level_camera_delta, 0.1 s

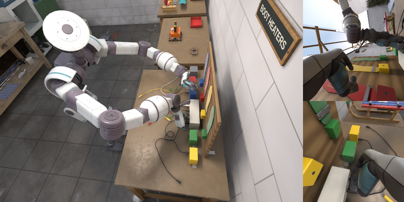R 140 1070 621, 48 83 27, -21 41 -89, 2, tips 22 43 133, 27 74 136, 9 55 81. L 218 871 769, 71 6 -70, 55 57 61, 11, tips 24 -36 133, 26 -80 136, 9 -54 93. Base. Camera 1127, -9 78 62, 99 11 0

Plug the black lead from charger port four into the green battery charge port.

R479476460500503499509t501494500i499505499m500500508 L500500500500500500501i500500500m500500500 B500500500
